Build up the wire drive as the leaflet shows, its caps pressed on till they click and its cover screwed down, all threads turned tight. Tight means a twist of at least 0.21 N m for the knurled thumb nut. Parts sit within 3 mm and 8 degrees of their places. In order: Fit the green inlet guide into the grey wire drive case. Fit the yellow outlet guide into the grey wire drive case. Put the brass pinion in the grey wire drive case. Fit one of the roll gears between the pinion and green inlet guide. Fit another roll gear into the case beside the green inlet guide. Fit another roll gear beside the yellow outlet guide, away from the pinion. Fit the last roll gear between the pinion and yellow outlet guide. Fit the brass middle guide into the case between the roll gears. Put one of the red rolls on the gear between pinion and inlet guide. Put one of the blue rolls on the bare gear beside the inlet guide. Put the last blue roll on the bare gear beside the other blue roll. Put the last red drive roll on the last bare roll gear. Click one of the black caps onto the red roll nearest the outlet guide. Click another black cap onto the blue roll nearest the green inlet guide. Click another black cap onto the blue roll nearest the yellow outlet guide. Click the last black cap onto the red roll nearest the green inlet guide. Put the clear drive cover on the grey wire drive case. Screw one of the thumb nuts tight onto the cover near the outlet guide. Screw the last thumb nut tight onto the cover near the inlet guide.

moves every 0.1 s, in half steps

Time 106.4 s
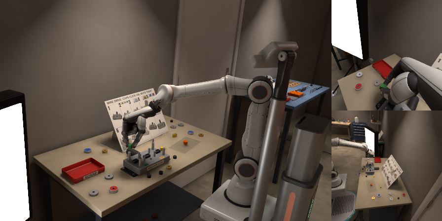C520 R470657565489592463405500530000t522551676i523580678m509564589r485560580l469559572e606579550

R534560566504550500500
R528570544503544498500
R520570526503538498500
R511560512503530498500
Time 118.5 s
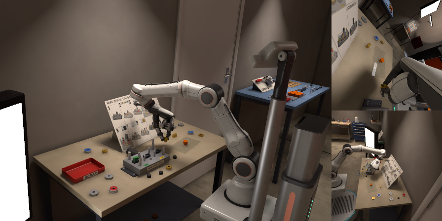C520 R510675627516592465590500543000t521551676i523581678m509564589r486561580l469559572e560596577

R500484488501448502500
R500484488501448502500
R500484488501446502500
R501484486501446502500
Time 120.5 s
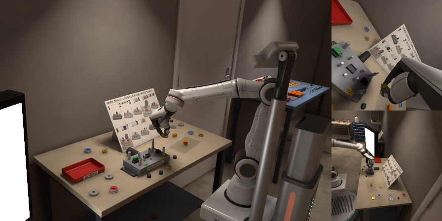C520 R507664609526592528426500567000t522552676i523581678m509564589r486561580l469559572e615579548

R459552457t502514496i502487496
R474564478t502516495i502485495
R488556491t503518494i503483494
R496534498i503482493
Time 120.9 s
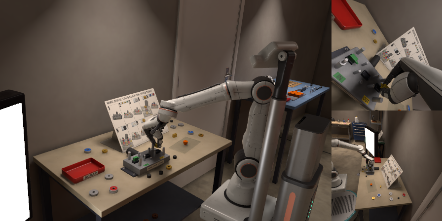C520 R500675602526592527426501568000t522552676i522581679m509564589r486561580l469559572e607579550

R500512500
R503502501
Rt502513496i502488496
Rt501508498i501492498
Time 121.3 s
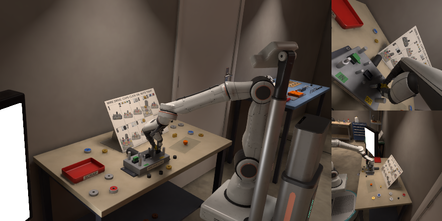C520 R500677602526593527426501568000t522552676i523581678m509564589r486561580l469559572e606579551

R501498502
hold
R500498504
hold
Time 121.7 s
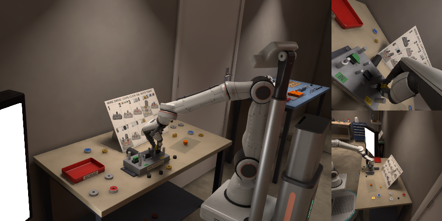C520 R500677603526593527426501568000t522551676i522582679m509564589r486561580l469559572e606579551

hold
hold
R502504499504498502500
R503508498506496503500
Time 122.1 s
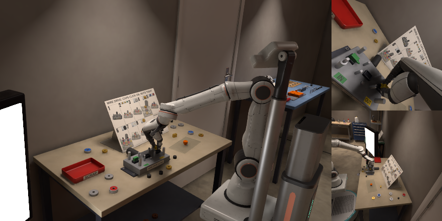C520 R500677603525593528426500567000t522551676i522582679m509564589r486561580l469559572e606579550

R503508498505496501500t501509497i501490497
R503508501t501508497i501491497
R503508501
R503508501
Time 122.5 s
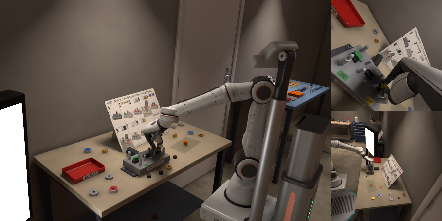C520 R500679603524592531425498566001t522551676i522581679m509564589r486561580l469559572e607579550

R501506502
hold
R503502501
hold
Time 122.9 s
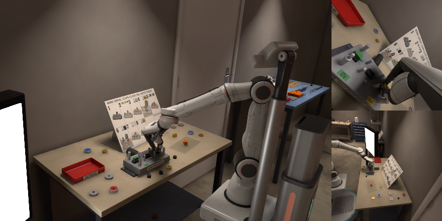C520 R500680603524592531425498566000t522551676i522582679m509564589r486561580l469559572e606579551

hold
Rt501506498i501494498
Rt500502499i500498499
Rt500499500i500501500
Rt500499500i500501500
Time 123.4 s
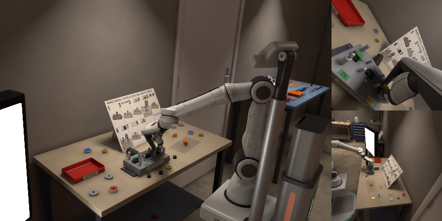C520 R500680603524592531425498566002t522550676i522583679m509564589r486561580l469559572e606579551

Rt500498500i500502500
Rt500498500i499502500
Rt500497500i499503500
Rt500498500m500500501r500500501l500500501
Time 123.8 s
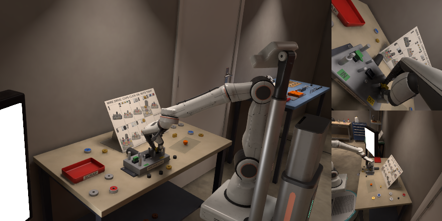C520 R500680603524592531425498566006t522547676i522586679m509564589r486561580l469559572e606579551

R500496500t500499500m500501505r500498506l500499502
R500480500499500503500m500498509r500498505l501497507
R503464501494500506500t500500501m499498511r500498509l501498504
R506456506479500515500l501498507
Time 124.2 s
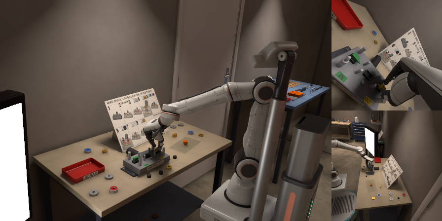C520 R500676602521594527425498566007t522547676i522587679m509562600r486558588l469557578e609579550

R508460509466500525500i500500499r500499507l501499506
R509476511462500529500m500500503r500500503l501499506
R508496509466500529500t500499500m500500503r500500502
R505504509477500520500r500500501
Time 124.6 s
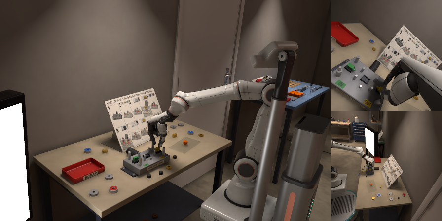C520 R500673603502600502425500566007t522547677i522587678m509562604r486558593l470555584e618580546

Rm500500502
hold
hold
hold
hold
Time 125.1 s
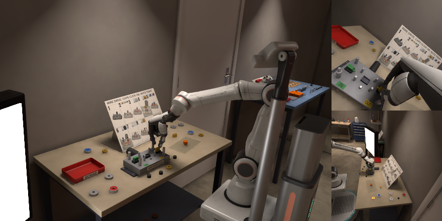C520 R500673603500600500425500566007t521546677i522587678m509562605r486558593l470555585e619580545

hold
R502500499
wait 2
R500498500498500501500
Rt499496501i499506502
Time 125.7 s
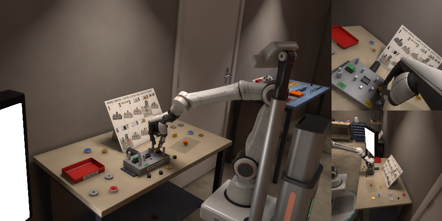C520 R500673603500600500425500566008t521546677i522587678m509562605r486558593l470555585e619580545

Rt499480503i498524504
Rt500460503i498543502
Rt501453499i499546497
Rt499451496i501538494
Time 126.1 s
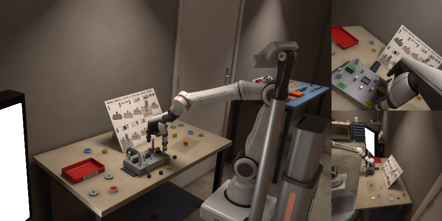C520 R500673603500600500425500566075t522502679i520635679m509562605r486558593l470555585e619580545

R503500501t500474495
Rt500488497
hold
hold
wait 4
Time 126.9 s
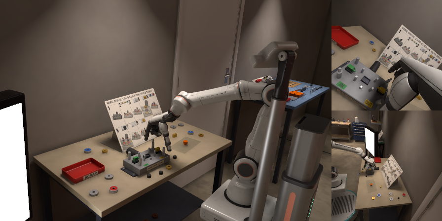C520 R500673603500600500425500566100t522484675i521648676m509562605r486558593l470555585e619580545

R519484524t500506502i500493502
R539472547t500512502i500486502
R556476569t500515501i500483501
R566492582502502499500t500511500i500488500
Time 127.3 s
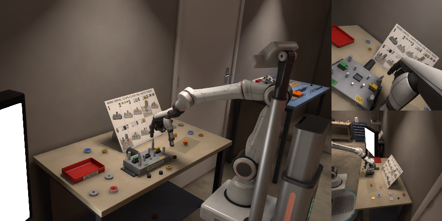C520 R507669611500600499425500566081t522496677i522634678m509562605r486558593l470555585e621581541

R572500588503506501500t500509499i500489500
R573500590503510501500t500511500i500487500
R572500588503510501500t500512500i500488500
R572500588503510501500t500512500i500488496
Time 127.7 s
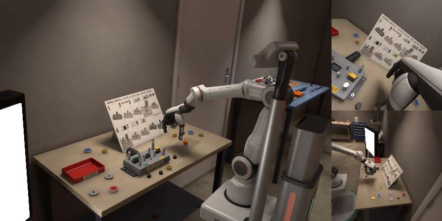C520 R522669630498600500428499570059t522510677i522618678m509562605r486558593l470555585e618581536

R574502587504510500500t499510500i500488487
R571500586503510498500t500509496i502488480
R571500586503510498500t500509491i502489484
R572504588503510498500t501510482i502492492
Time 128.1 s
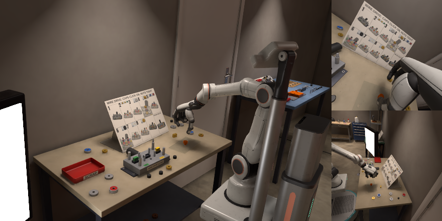C520 R537669648497600501433497574037t522523673i523601658m509562605r486558593l470555585e612580538

R574506587504510500500i500496498
R573510585504510500500t500504489i500497499
R570516584504512500500t501504494i500499500
R570524584502512499500t501504497i500499500
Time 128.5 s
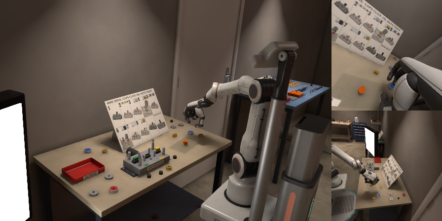C520 R553671667496600503439495579027t523531656i524596656m509562605r486558593l470555585e606579547

R569530583503510498500t501504498
R566538582504510500500t500503500
R558550572504508500500
R552562562t500503499i500497499m500500499r500500499l500500499
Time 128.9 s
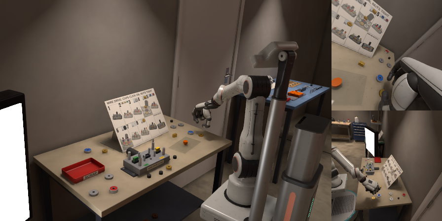C520 R567679684496600504444495583023t523535655i524596656m509562605r486558593l470555585e604580562

R536560542503504498500t501502500i500499500m500499500r500500501l501500500
R519550521l501500500
R507530508i500501500m500500501l500500501
Ri500501500
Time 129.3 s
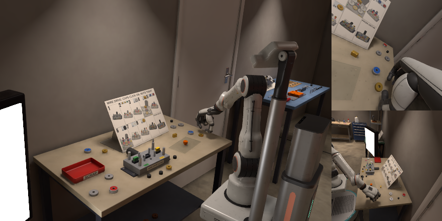C520 R573690691497600505445494583020t524537655i524595656m509561605r486557594l470555585e604581571

hold
hold
R499500498500500500500
hold
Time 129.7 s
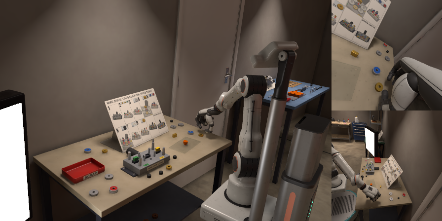C520 R572690691497600505445494583020t524537655i524596656m509562606r486558594l470555585e604581571

R495510496t500498500i500502500
R486528492
R484538493
R491532496
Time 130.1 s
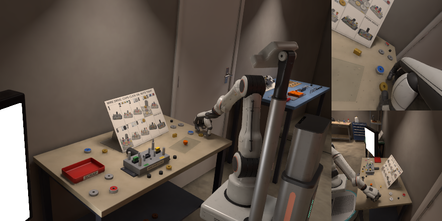C520 R570696690497600505445494583023t524536655i524598656m509562606r486558594l470555585e603582573

R499522498
R501520497
R501516497
hold
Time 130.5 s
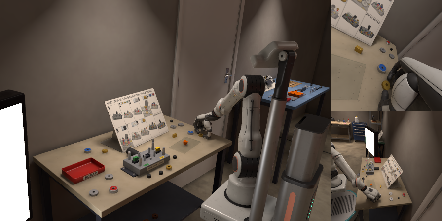C520 R570699690497600505445494583022t524536653i524598656m509562606r486558594l470555585e603582575

hold
Rt499498502
hold
R498502501
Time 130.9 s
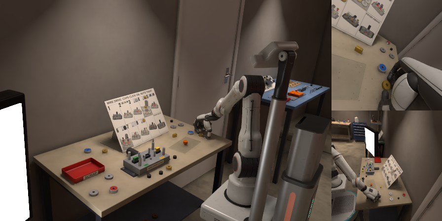C520 R570699690497600505445494584022t524536653i524598656m509562606r486558594l470555585e603582575

R500494500t499498503
R500490500
hold
Rt500500499
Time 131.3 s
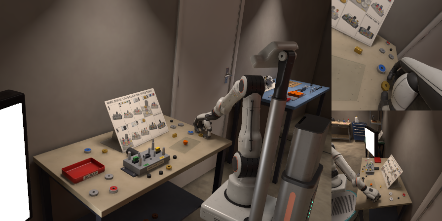C520 R570698690497600505445494583024t523534656i524598656m509562606r486558594l470555585e603582574

Rt501501499
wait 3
R499498498
hold
R499498498
hold
hold
Rt500505499i500495500
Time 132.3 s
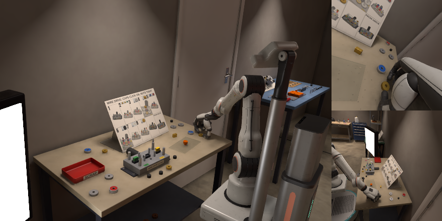C520 R570698690497600505445494583023t524535655i524598656m509562606r486558594l470555585e603582574

hold
Rt500505500i500495500
Ri500495500
Ri500495500
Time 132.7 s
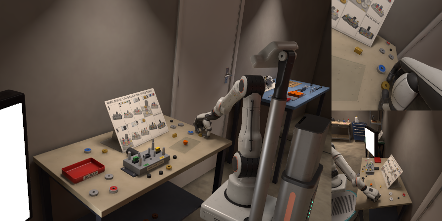C520 R570698690497600505445494583015t524541655i524591657m509562606r486558594l470555585e603582574

Rt500497500i501495500
Ri501495500
Ri501495500
Rt501502500i500499500l500500499
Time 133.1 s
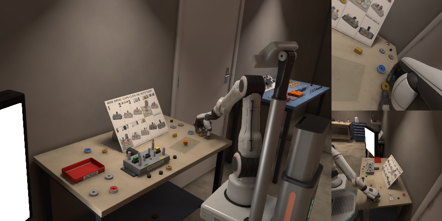C520 R570698690497600505445494583015t524538655i526586657m509562606r486558594l470555585e603582574

Rt501507498i500497498m500500498r500500498l501500498
Rm500500496r500500496l501501497
Rt500506499i500496499m500500496r500500496l501501497
Ri501496499m500500496r500500496l500501497
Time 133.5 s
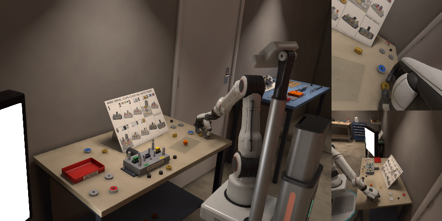C520 R570697690497600505445494583012t524541655i525586656m509562602r486558590l470556582e603582574

hold
R499498498m500500498
R499490498
R498478497
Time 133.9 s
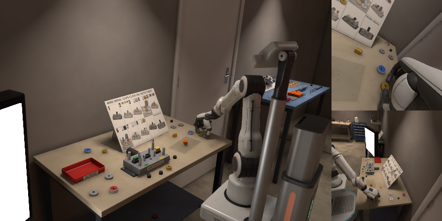C520 R569696690497600505445494583012t524541655i526586657m509562599r486557589l470557580e603582573

R496462493500498500500t500505498i500495498m500500499r500501499l500500499
R491450484t501507497i501493497m500500498r500501498l500500498
R477438469500496500500
R465430451500496500500t501508497i502492496m500500498r499501498l501501498
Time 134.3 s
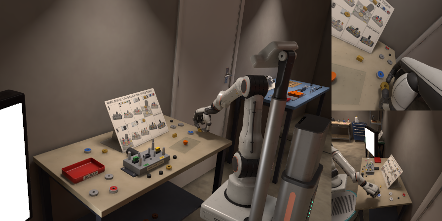C520 R566685685497600506443493582012t524541655i525586657m509562597r486558587l469557578e603580566

R456436436500496500500
R449444428498494501500t500509497i501491496m500501497r500501497l500501498
R443452422498494501500
R441458419497494499500t501510496i502490495m500501497l500500498
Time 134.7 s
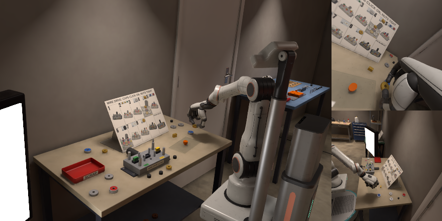C520 R555674669496600506441493580012t524541655i525586657m509563594r486559584l469558576e605579550

R439466415497494499500t501511496i502489495r499501498
R439472415498494501500
R438476413498494501500t501512495i502488494m500500498r500501498l501501499
R438482413498494501500
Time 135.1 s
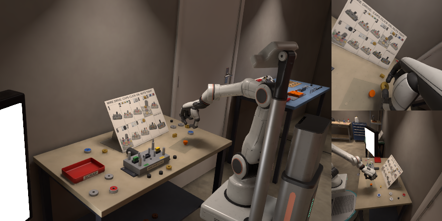C520 R542668651497600506438493578012t524541655i525586657m509563592r486560582l469558575e612580536

R436486414497494502500t501514495i502487494m500500498r500501498l500501498
R435488413497494502500
R437492412496494500500m500501498r499501498
R437496412496494500500
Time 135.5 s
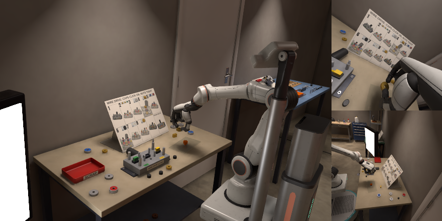C520 R529666633497600506435494576012t524542656i525586657m509564590r485561580l469559573e621582531

R437498412498492501500
R436500410498492501500
R437500412497494502500
R435504413497494502500
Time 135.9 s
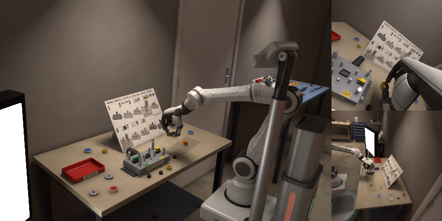C520 R515666614496600506432493573012t524542656i525586657m509564589r485561580l469559573e628583535

R437510412497494502500
R437516412496494500500
R438524413496494500500
R440532417498494501500
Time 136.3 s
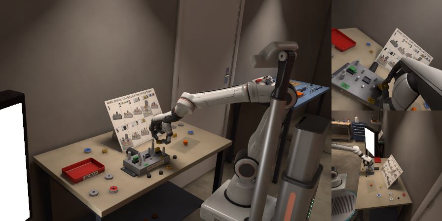C520 R501670596496600505430494571012t524542656i525586657m509564589r485561580l469559573e627582543

R449542428498494501500
R461546444497494502500
R474546464
R489538481497496502500
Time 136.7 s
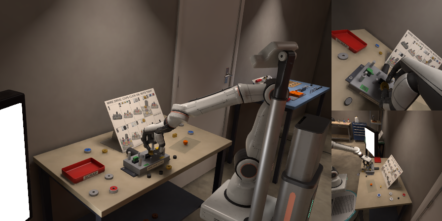C520 R494679585496600505428494569012t524542656i525586657m509564589r485561580l469559573e620580548

R496522493
hold
hold
Rt501510496i502490495m500500499r500500499l501500499
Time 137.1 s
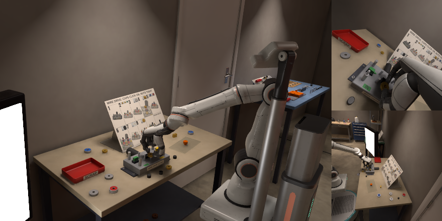C520 R493681585495600504427494568012t524542656i525586657m509564589r485561580l469559573e618580549

Rt501507497i502493496
hold
R503500501
R504500502t500507497i501493497
